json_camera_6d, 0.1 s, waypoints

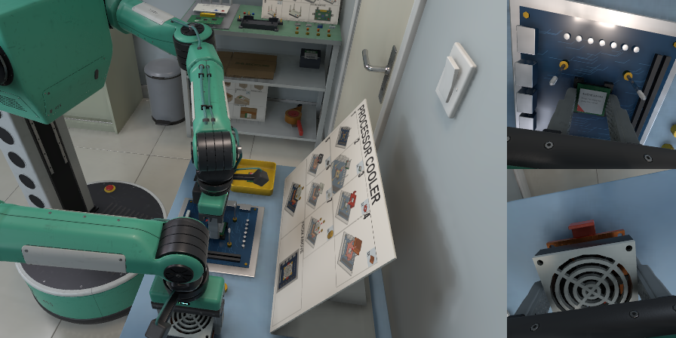R -109 273 669, -4 76 65, -99 -11 7, 82. L -81 125 830, -4 76 65, -13 64 -75, 36. Camera 675, 4 -75 -66
{"right": {"position": [-0.109, 0.273, 0.669], "rotation": [-0.121, 0.640, -0.759, -0.992, -0.109, 0.067], "gripper": 0.082}, "left": {"position": [-0.081, 0.125, 0.830], "rotation": [0.991, 0.115, -0.067, -0.125, 0.644, -0.755], "gripper": 0.036}}

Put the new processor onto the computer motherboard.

{"right": {"position": [-0.109, 0.272, 0.667], "rotation": [-0.112, 0.639, -0.761, -0.993, -0.098, 0.064], "gripper": 0.070}, "left": {"position": [-0.081, 0.126, 0.834], "rotation": [0.992, 0.112, -0.058, -0.117, 0.641, -0.759], "gripper": 0.031}}
